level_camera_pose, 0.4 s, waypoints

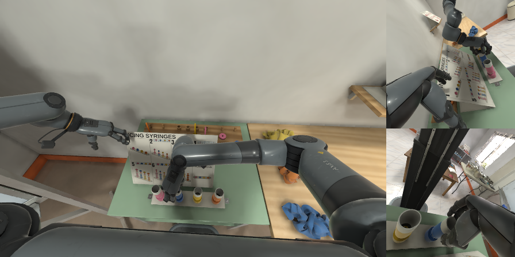R -69 642 167, 0 100 2, -49 1 -87, 44, tips 16 17 124, 26 77 125, 6 77 124, -13 40 67. L -331 497 309, 0 100 0, -96 0 -29, 96, tips 17 13 122, 29 -106 123, 6 -107 125, -13 -40 66. Base. Camera 785, 0 79 62, 100 0 0
R483661292500600502451501413044t500500500i500500500m500500500r500500500 L417624327500600500404500471096t500500500i500500500m500500500r500500500 B500500500

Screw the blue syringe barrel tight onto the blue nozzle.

R483660291500600500533500406044
